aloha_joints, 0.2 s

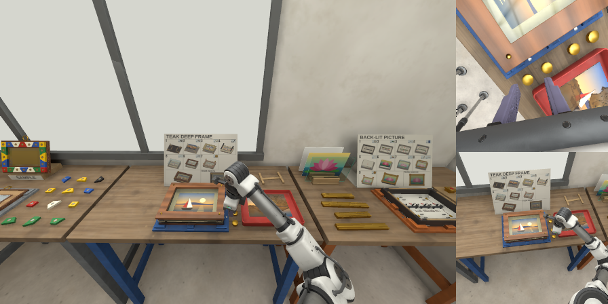R joints 56 62 -69 118 64 -111 -23, 712 -15 85, 19 3 -98, 93 -32 17, 40. Torso joints 674. Base. Camera 260 1 628, 86 1 -51, 1 -100 0
[0.984, 1.081, -1.208, 2.064, 1.118, -1.941, -0.402, 0.36, 0.674, 0.000, 0.000, 0.000]

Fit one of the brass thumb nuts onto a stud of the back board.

[0.995, 1.161, -1.349, 1.944, 1.231, -1.891, -0.345, 0.36, 0.675, 0.000, 0.000, 0.000]
